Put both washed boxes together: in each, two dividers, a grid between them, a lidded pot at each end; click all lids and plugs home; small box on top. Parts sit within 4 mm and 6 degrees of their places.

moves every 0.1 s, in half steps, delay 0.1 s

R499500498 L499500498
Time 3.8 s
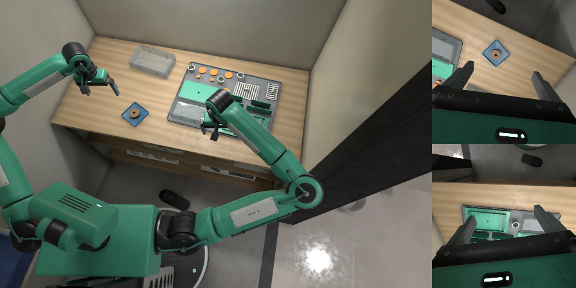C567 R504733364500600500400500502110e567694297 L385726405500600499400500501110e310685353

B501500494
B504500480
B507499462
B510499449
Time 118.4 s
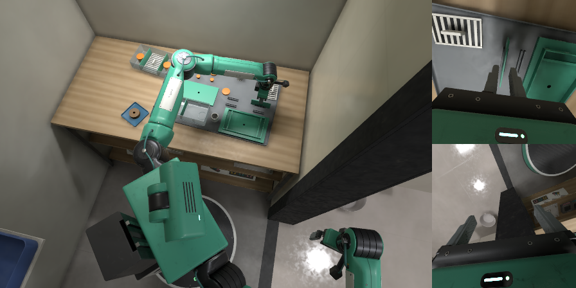C567 R594733260500600500411500545110e579694169 L559792435500600500471500404020e468717433

L498546501
L497534499
L499518498
hold
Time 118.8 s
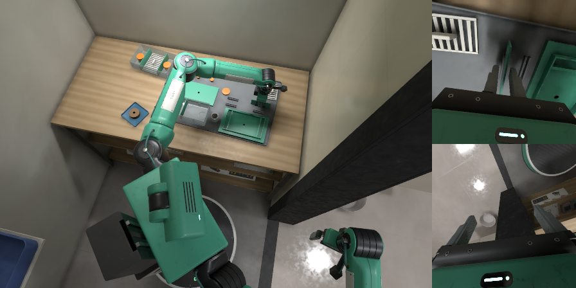C567 R594733260500600500411500545110e579694169 L559799435500600500471500404020e469720433

hold
L497500499502498499480
hold
L499500498500500500500
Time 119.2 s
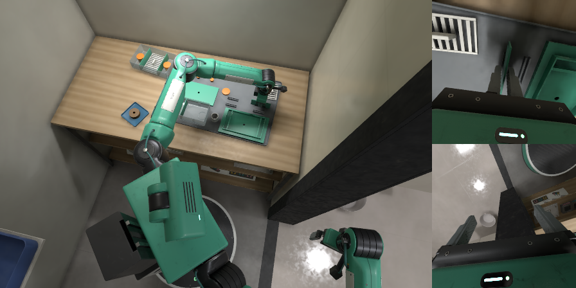C567 R594733260500600500411500545110e579694169 L558799435500600500471500404003e469720433

hold
hold
L497492499
L497480499
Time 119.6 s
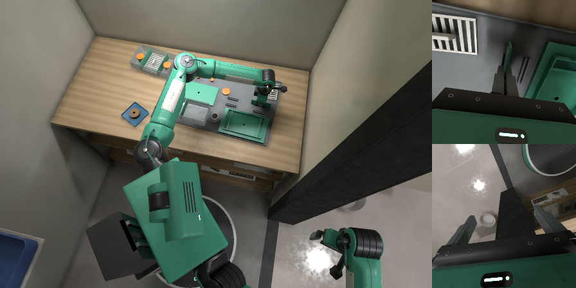C567 R594733260500600500411500545110e579694169 L559798435500600500471500404002e469720433

L497472499
L497474499e497482499
L500484500
L500494500
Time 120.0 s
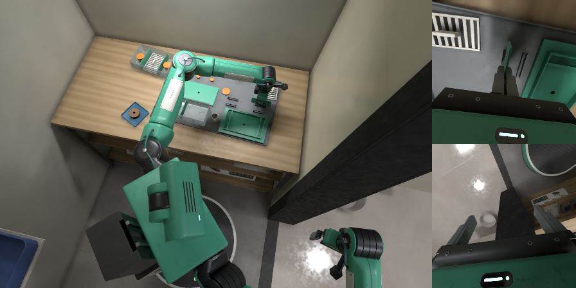C567 R594733260500600500411500545110e579694169 L558794435500600500471500404002e468718433

hold
hold
L478482495502490499500
L456466493503478501500
L432462489505464502500
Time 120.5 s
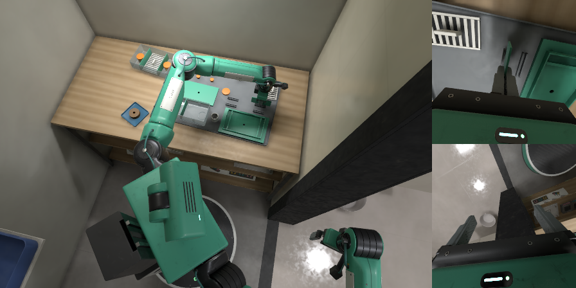C567 R594733260500600500411500545110e579694169 L556791435500600501476501403002e463715434

L415468486506456504500
L403474485506450504500
L398478484507448505500
L400482483506448508500e420488502
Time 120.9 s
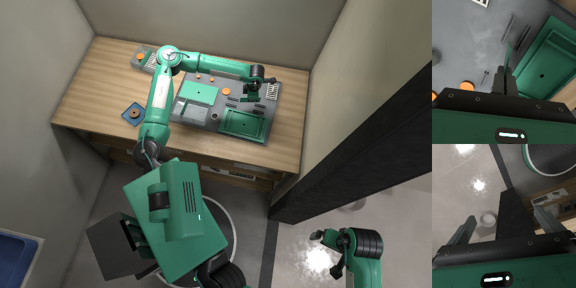C567 R594733260500600500411500545110e579694169 L538784432497600506509506401002e446712436

L400482483504446509500
L400484483504446507500
L398486484504446509500
L399490485504448509500
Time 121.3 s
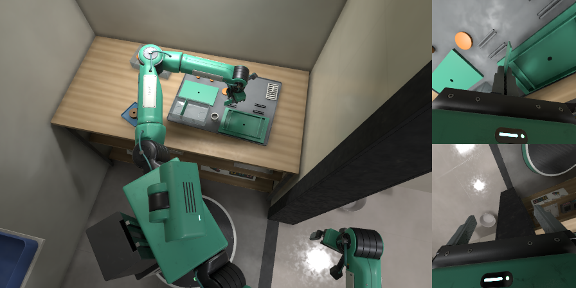C567 R594733260500600500411500545110e579694169 L516780429490599507547511412002e429713435

L398496484503448510500
L395500483503446510500
L398502484500446509500
L401506484500446509500
